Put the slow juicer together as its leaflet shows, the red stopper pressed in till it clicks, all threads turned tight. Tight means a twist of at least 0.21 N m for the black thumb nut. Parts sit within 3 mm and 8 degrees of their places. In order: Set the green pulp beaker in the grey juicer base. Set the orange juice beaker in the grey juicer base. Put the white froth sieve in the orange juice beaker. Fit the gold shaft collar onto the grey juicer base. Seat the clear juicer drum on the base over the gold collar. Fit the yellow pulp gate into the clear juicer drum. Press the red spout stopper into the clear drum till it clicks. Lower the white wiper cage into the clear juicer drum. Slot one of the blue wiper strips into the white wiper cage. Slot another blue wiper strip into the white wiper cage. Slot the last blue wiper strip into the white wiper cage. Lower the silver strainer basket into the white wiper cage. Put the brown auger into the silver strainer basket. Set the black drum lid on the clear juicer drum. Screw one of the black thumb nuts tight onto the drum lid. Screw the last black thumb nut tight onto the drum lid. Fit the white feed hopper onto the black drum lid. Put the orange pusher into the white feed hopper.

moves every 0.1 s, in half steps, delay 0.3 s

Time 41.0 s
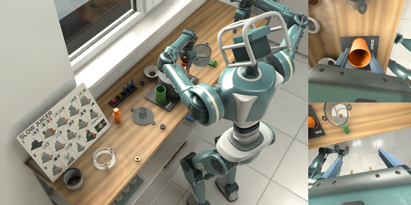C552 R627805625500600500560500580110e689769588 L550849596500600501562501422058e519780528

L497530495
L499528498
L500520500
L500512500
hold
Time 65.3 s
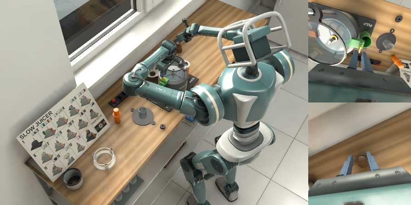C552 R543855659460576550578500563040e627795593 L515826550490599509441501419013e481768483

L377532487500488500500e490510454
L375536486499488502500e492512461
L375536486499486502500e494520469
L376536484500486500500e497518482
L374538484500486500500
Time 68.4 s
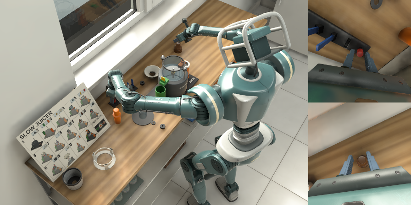C552 R542855659460576550578500563040e627795593 L445870542487599505463500407032e478789474

hold
L500500500
L500498500
L500488500
L500474500
L500452500e494474490
L506434502e495464488
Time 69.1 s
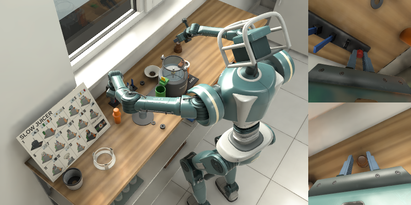C552 R542855659460576550578500563040e627795593 L445871542487599505463500407018e478789474

L522422510500496500500
L546418521500492500500
L575418537500490500500
L599418548500486500500
L612418554500484500500
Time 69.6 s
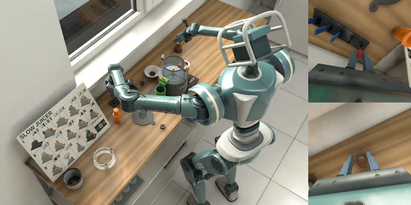C552 R542855659460576551578500563040e627795593 L447857543487599505464500407018e477782472

L614418554500482500500
L614418554499482498500e519458559
L614418554499482498500
L614418554500484500500
L614422554500484500500
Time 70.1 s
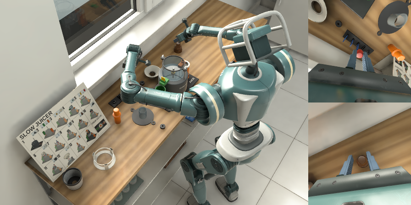C552 R543855659460576550578500563040e627795593 L473835555485599504477500403018e479774479

L612436554500482500500
L614454554500482500500
L614476554500484500500
L612492554500484500500
L611500556502482499500e573490574
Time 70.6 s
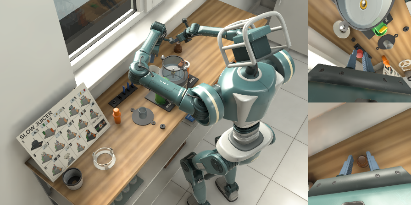C552 R542855658460576550578500563040e627795593 L503814569485599501493500400018e488763498

L610504553502484499500
L599520548500486500500
L581542539500488500500
L547566523502492501500
L520578510
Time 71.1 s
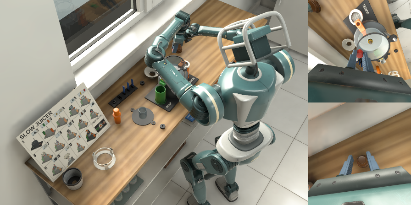C552 R542855659460576550578500563040e627795593 L533811584485599499509500400018e507760518

L505570504
L501550502
L500524500
L500508500
hold
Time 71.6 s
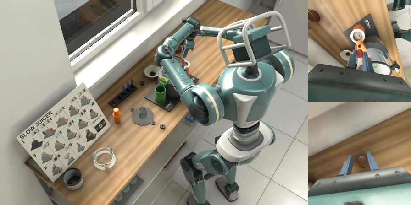C552 R542855658460576550578500563040e627795593 L545827590485599498515501401018e516768526

hold
hold
L498504499
L496508499
L496512499
L498512499
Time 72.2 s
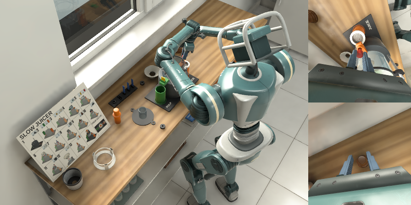C552 R542855659460576550578500563040e627795593 L545831590485599498515501401018e516770526

L500510500
hold
hold
L500500500
hold
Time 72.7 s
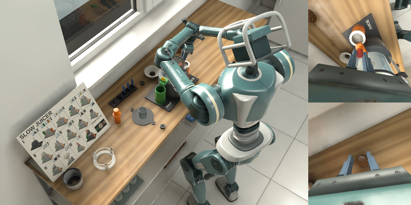C552 R542855659460576550578500563040e627795593 L544833590485599498515501401018e516771526

hold
L500504500
L500510500
L500518500
L500520500
L500522500
L500532500
L498538499
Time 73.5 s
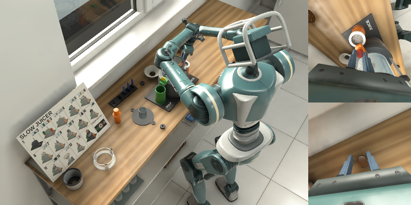C552 R543855658460576550578500563040e627795593 L544835590484599499515501401018e516772526

L498544499499500498500
hold
L498540499
L498540499
hold
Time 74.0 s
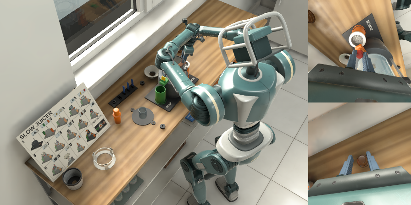C552 R543855658460576551578500563040e627795593 L545836590484599499515502401019e516773527

hold
L498530499
L498520499
L498510499
L498500499
L498498499
L500496500
hold
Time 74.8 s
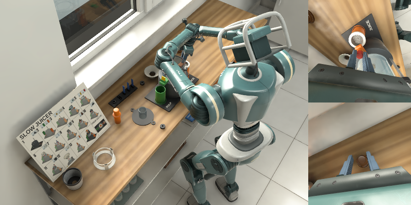C552 R543855658460576550578500563040e627795593 L544836590485599498515501401018e516773527

hold
hold
hold
hold
L498502499
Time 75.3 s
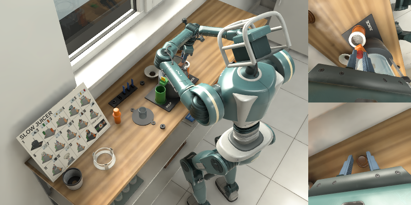C552 R542855659460576550578500563040e627795593 L544836590485599499515501401018e516772526

L498504499
hold
L500502500500500500510
hold
hold
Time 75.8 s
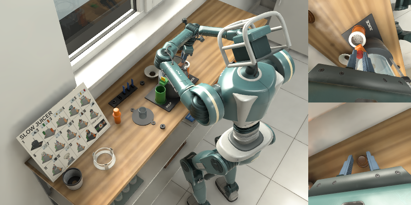C552 R543855659460576550578500563040e627795593 L544836590485599498515501401018e516773526

hold
L500498500
L500486500
L500470500
L500444500
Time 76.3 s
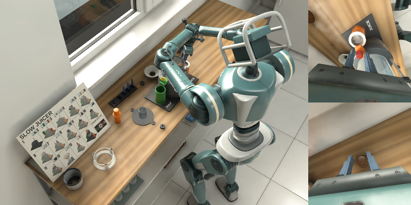C552 R542855659460576550578500563040e627795593 L544836590485599499515501401028e516773526

L500426500
L501430498
L497448495
L485472479498498499500
L470492459498498499531
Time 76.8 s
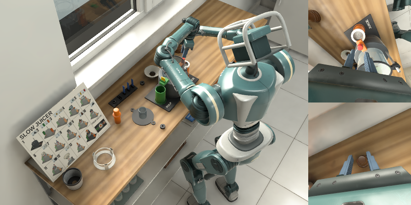C552 R542855659460576550578500563040e627795593 L544825590485599499515501401028e516767526

L450500434501496498500
L435500414501496498500
L426500401499494498500
L424500398499494496500
L424500398499494496500
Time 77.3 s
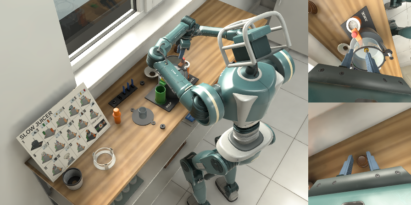C552 R542856659460576550578500563040e627795593 L536818579486599498517501401043e507763519

L424502398499494498500e437502391
L424504398499494498500e446502386
L424508398499496496500
L424520398499496496500
L424532398499494498500
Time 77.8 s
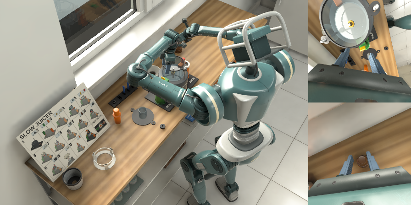C552 R542856658460576550578500563040e627795593 L516818552489599498522501402059e485764493

L424542398499494498500
L424546400501494498500
L424548400501494498500
L426548401499496498500
L426548401499496498500
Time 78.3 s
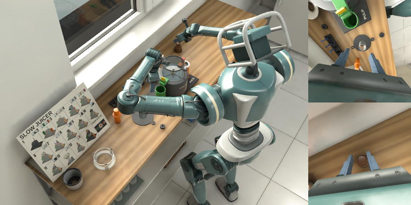C552 R542855659460576550578500563040e627795593 L496826525492600498526500404059e476770459

L424548400501494498500
L424548398501494498500
L424548398501494498500
L426548401501494498500
L426548401501494498500e540508447
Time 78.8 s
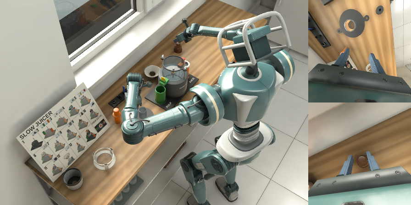C552 R542855659460576550578500563040e627795593 L476839498495600498531500405059e483777427

Re502502499 L424548400501494498500e533510457
L424548400501496498500e525506470
L425546403501496498500e518502480
L429546404501494498500e509502490
L439538419501496498500e502504499
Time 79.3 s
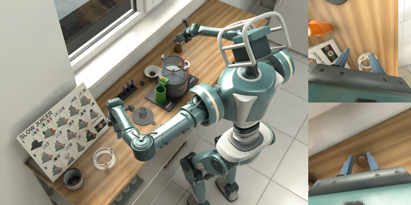C552 R542856658460576550578500563040e627796593 L458850473498600499536500407059e493780410

L454528440500498500500
L475514470500498500500
L491506489
hold
hold
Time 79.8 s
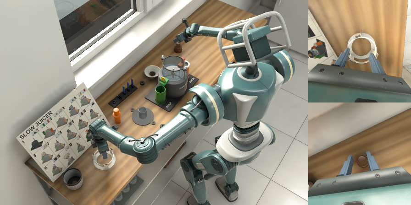C552 R542855658460576550578500563040e627795593 L440862450500600499539499408059e496780407

hold
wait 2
L503500497
L505504495
L507512496502500501500
L505522497
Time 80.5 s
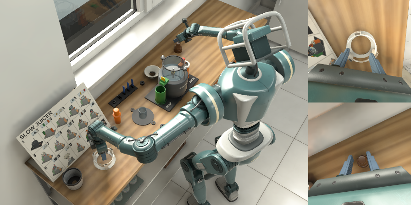C552 R542855659460576550578500563040e627795593 L440862449500600499540499408059e495780408

L502530499
L500532500
L500526500
L500516500500500500517
L500508500
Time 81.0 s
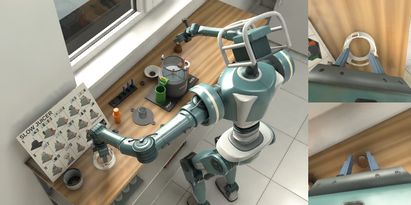C552 R542855658460576550578500563040e627795593 L441867448500600500540500408059e495780408

L500502500
hold
L500498500
L500490500
L501480502500498500500
